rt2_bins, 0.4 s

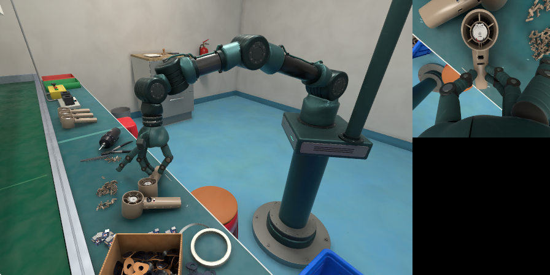R 665 472 46, -1 18 -98, 100 5 0, 14, tips 0 -18 144, 35 102 129, 12 15 146, -12 15 146, -35 102 129. Camera 438 993 446, 11 -88 -46, -99 -13 1

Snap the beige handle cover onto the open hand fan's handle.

0 128 130 117 128 128 128 255 128 129 127 128 124 131 128 127 128 128 127 128 128 124 131
